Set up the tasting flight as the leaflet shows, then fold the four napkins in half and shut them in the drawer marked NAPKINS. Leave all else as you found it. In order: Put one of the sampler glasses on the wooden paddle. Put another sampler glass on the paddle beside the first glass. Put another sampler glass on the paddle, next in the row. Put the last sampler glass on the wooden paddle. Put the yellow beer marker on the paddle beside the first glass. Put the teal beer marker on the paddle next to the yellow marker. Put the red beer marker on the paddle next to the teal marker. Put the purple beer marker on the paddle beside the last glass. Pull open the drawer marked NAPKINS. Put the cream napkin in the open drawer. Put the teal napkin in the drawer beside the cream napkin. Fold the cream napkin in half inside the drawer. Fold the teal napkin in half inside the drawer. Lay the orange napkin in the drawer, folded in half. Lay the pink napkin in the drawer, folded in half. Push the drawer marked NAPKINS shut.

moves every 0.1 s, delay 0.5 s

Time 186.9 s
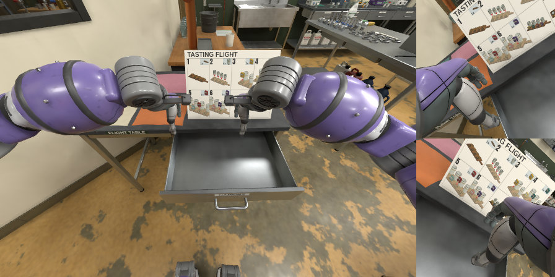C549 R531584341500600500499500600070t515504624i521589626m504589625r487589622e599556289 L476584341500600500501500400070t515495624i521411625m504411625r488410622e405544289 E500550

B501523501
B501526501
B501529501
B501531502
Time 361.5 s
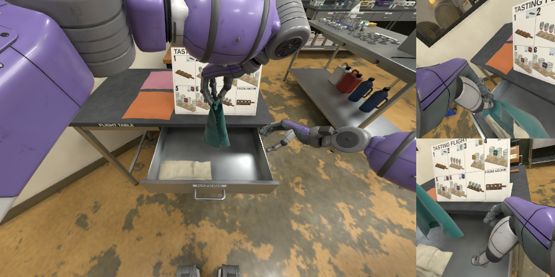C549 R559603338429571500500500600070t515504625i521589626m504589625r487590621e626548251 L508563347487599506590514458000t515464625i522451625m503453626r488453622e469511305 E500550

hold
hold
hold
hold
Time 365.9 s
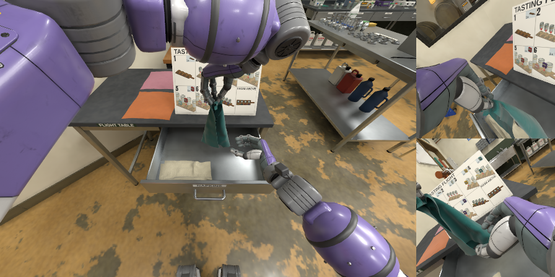C549 R527599328418532548551500586034t515522625i521571625m504571625r487572621e597596223 L508563347487599506590514458000t515464625i522451625m503453626r488453622e469511305 E500550

R489504507
R490503506
R493503504
hold
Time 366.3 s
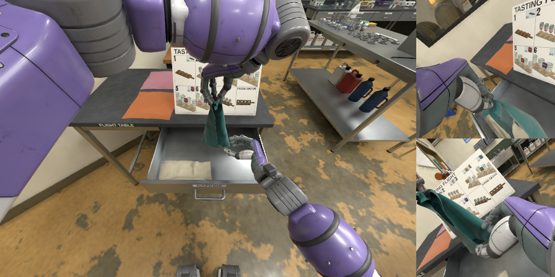C549 R522601330419531549552500586034t515522625i521571625m504571625r487572621e591600225 L508563347487599506590514458000t515464625i522451625m503453626r488453622e469511305 E500550

hold
R500499500
hold
hold
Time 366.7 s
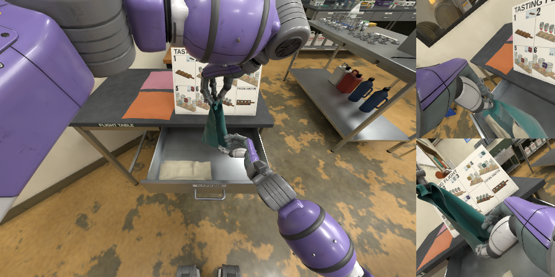C549 R518602332418531549551500586034t515522625i521571625m504571625r487572621e587602227 L508563347487599506590514458000t515464625i522451625m503453626r488453622e469511305 E500550

R498501501
R497502502
R494502504e496502505
R493503504e495503506
R492503505e493503505
R492503505e491504505
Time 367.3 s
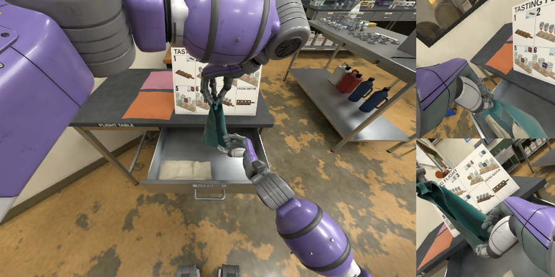C549 R518602333418531549551500586034t515522625i521571625m504571625r487572621e586602228 L508563347487599506590514458000t515464625i522451625m503453626r488453622e469511305 E500550

R492502505e491503505
R492505504e492504504
R492503505e492503505
R493503505e492503505
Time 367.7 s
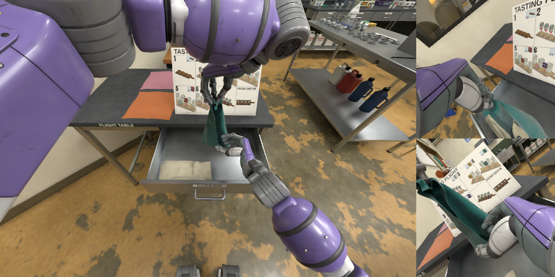C549 R515603334419531549551500586034t515522625i521571625m504571625r487572621e584603230 L508563347487599506590514458000t515464625i522451625m503453626r488453622e469511305 E500550

R494502504e494502503
R495502502e495502502
Re497501501
R500501501
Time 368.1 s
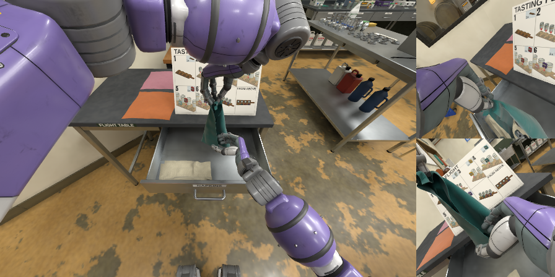C549 R512605336418531549551500586034t515522625i521571625m504571625r487572621e580605232 L508563347487599506590514458000t515464625i522451625m503453626r488453622e469511305 E500550

hold
R500500500
hold
hold
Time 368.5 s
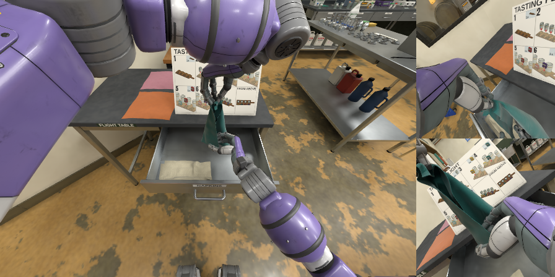C549 R509605337418531549551500586034t515522625i521571625m504571625r487572621e578605233 L508563347487599506590514458000t515464625i522451625m503453626r488453622e469511305 E500550

hold
hold
hold
hold
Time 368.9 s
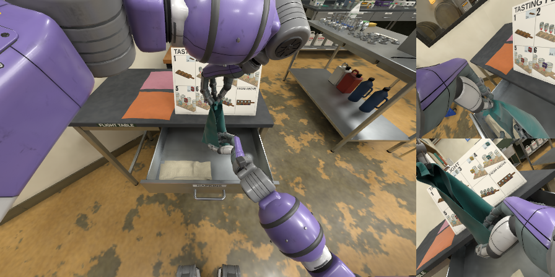C549 R509605338418531549551500586034t515522625i521571625m504571625r487572621e578606233 L508563347487599506590514458000t515464625i522451625m503453626r488453622e469511305 E500550

hold
hold
hold
hold
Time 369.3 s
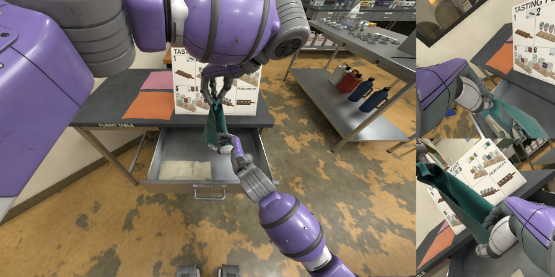C549 R509605338418531549551500586034t515522625i521571625m504571625r487572621e578606233 L508563347487599506590514458000t515464625i522451625m503453626r488453622e469511305 E500550

hold
hold
hold
Rt500507500i500496500m500495500r500496500
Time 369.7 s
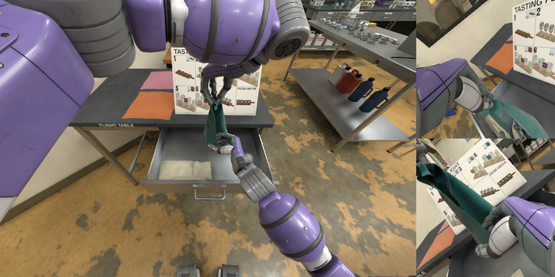C549 R509605338418531549551500586034t515522625i521571625m504571625r487572621e578606233 L508563347487599506590514458000t515464625i522451625m503453626r488453622e469511305 E500550

hold
Ri500496500m500495500r500496500
Rt500506500i500495500m500495500r500496500
Rt500505500m500495500r500496500
Rt500505500i500495500m500495500r500496500
Rt500505500i500495500m500495500r500496500
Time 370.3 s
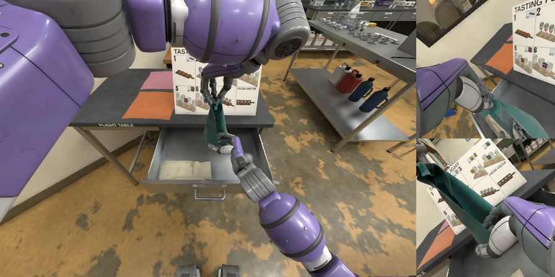C549 R509605338418531549551500586029t515525625i521569625m504569625r487570621e578606233 L508563347487599506590514458000t515464625i522451625m503453626r488453622e469511305 E500550

Rt500506500i500495500m500495500r500496500
Rt500506500i500495500m500495500r500496500
Rt500506500i500495500m500495500r500495500
Rt500505500i500495500m500495500r500495500
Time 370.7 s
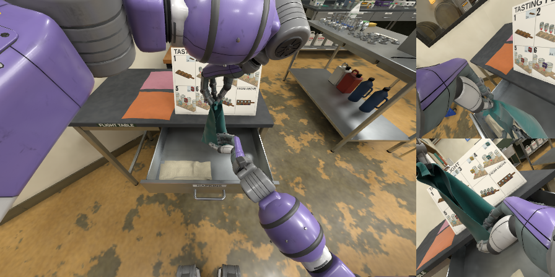C549 R509605338418531549551500586016t515532625i521564625m504563625r487565621e578606233 L508563347487599506590514458000t515464625i522451625m503453626r488453622e469511305 E500550

Ri500495500m500495500r500495500
Rt500506500i500494500m500495500r500495500
Ri500494499m500494499r500495500
Ri500492498m500494499r500495500
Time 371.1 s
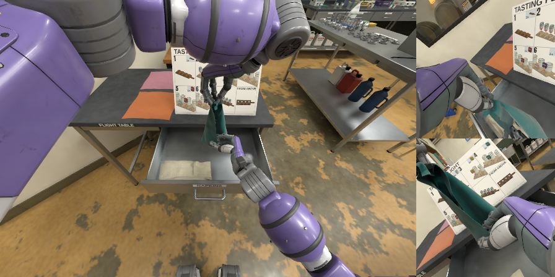C549 R509605338418531549551500586005t515538625i521559625m504557625r487560621e578606233 L508563347487599506590514458000t515464625i522451625m503453626r488453622e469511305 E500550

Rt501509497m500496498r500494500
Rt501514496i499491497m500495498
Rt501517494i499490496m500495497
hold
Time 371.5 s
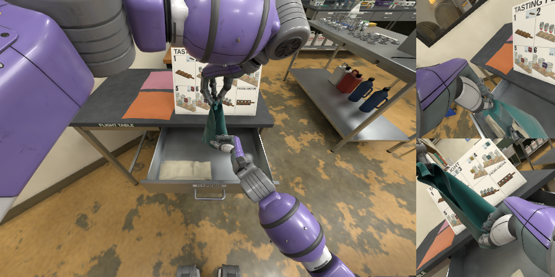C549 R509605338418531549551500586000t515541626i521555626m504552626r487554621e578606233 L508563347487599506590514458000t515464625i522451625m503453626r488453622e469511305 E500550

hold
Ri498491497
Rt502516495
hold
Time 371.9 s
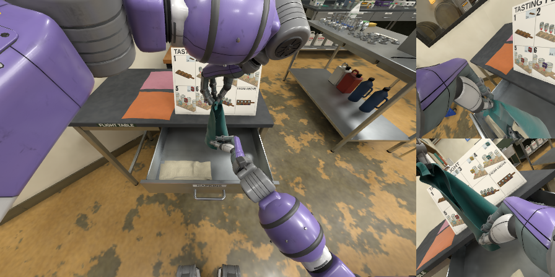C549 R509605338418531549551500586000t515540626i522552626m504550626r487548622e578606233 L508563347487599506590514458000t515464625i522451625m503453626r488453622e469511305 E500550

hold
Rm501495498
hold
hold
